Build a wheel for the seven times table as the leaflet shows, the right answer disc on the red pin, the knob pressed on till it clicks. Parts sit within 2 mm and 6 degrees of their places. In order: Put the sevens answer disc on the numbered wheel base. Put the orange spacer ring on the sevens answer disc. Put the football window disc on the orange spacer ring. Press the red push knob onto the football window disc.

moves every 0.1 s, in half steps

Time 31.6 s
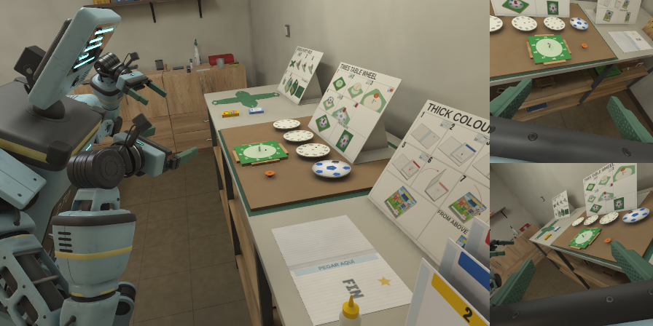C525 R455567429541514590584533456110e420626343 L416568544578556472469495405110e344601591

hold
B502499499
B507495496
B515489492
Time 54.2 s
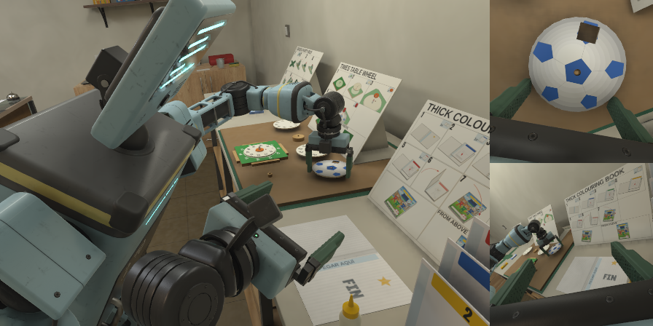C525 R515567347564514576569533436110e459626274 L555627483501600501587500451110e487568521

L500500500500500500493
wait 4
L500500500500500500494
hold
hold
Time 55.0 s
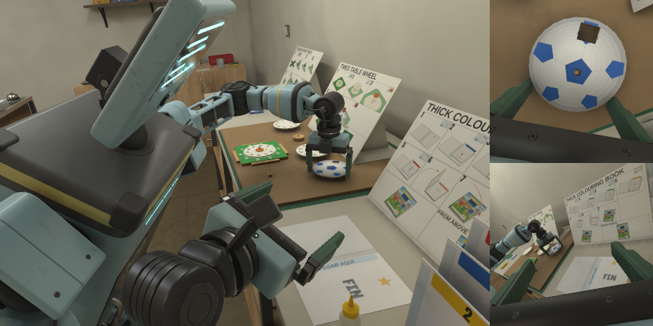C525 R515567347564514576569533436110e459626273 L555627483501600501587500451108e487568521

L498476501500506500500
L496454505500514500500
L482448517500518500500
L466456532500520500500
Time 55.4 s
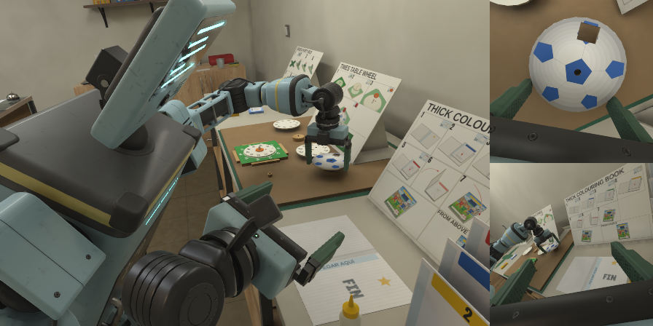C525 R515567347564514576569533436110e459626273 L554619485501600501583500444108e485566522

L445474549500524500500
L432492562500526500500
L426502568500526500500
L427504569501528502500
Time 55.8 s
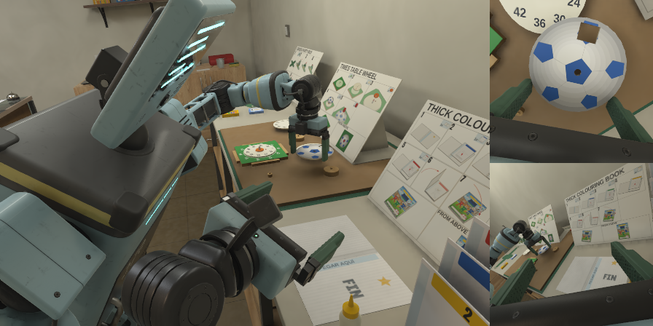C525 R515567347564514576569533436110e459626274 L542615495502600501573499431108e470570531

L428504567501528502500
L428502567500528500500
L428502567500528500500e418536519
L426502568500528500500e419534513
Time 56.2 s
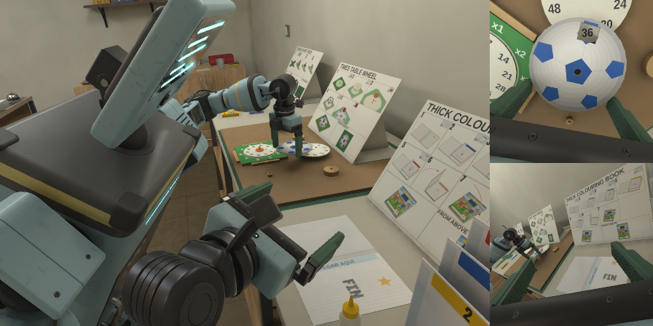C525 R515567347564514576569533436110e459626274 L525616512502600500554499416108e452578537

L426502568501528502500e416534508
L426504568501526502500e424536501
L428502567500526500500e428534497
L430502565500528500500e429524494
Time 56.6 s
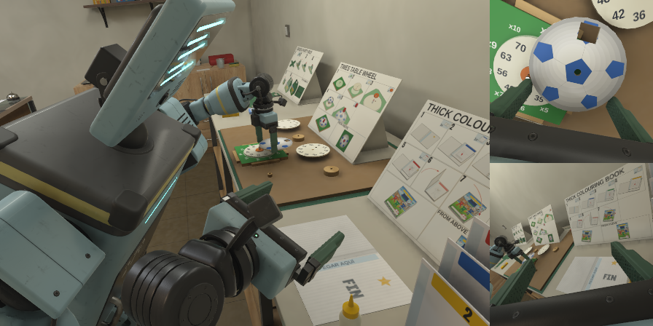C525 R515567347564514576569533436110e459626274 L508616527502600500536499407108e435586537

L432504562500526500500e428506492
L440506555500522500500e432488492
L462516537500514500500
L481524519
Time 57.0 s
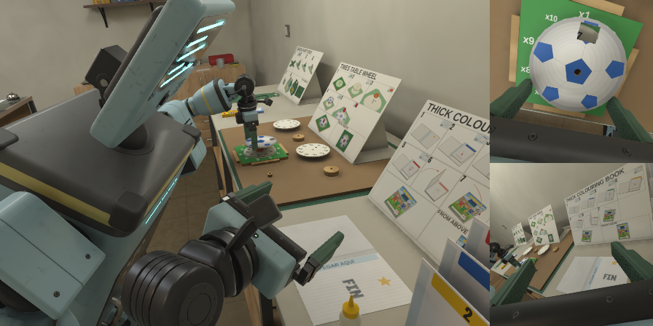C525 R515567347564514576569533436110e459626274 L496618539502600499520499402108e421586536

L495518508500502500500
hold
hold
L499500498
hold
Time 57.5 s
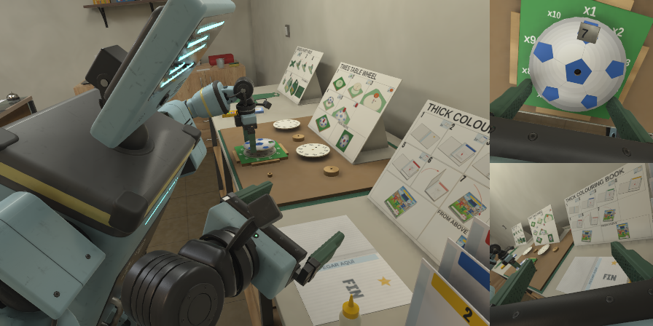C525 R515567347564514576569533436110e459626274 L495620540502600499519499402108e420587535

L500504500
L500504500500498500500
L500504500
hold
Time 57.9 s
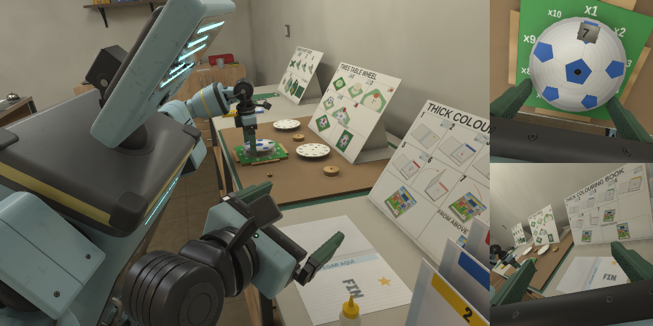C525 R515567347564514576569533436110e459626274 L495621540501600499520499402108e420587535

hold
hold
L500506500
L500514500
L500516500
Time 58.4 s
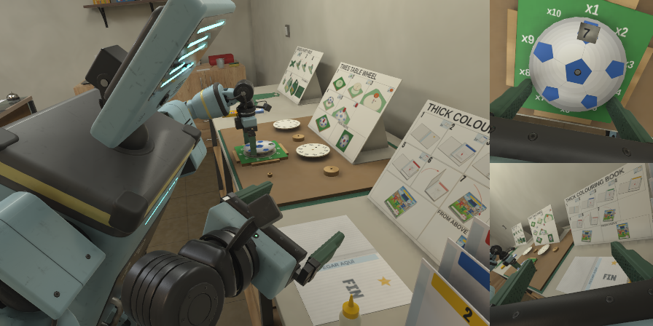C525 R515567347564514576569533436110e459626274 L495623540501600499520499402108e419587535

L500514500
L502510499
hold
hold
hold
